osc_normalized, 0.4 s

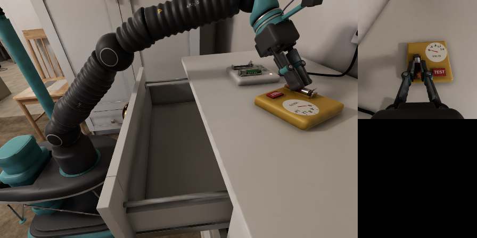R 783 -257 248, 27 -66 -70, -93 -36 -2, 13. Camera 502 -587 409, 4 82 -57, 99 -9 -6

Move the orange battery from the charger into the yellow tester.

[0.000, -0.001, 0.000, 0.000, 0.000, 0.000, 0.42]
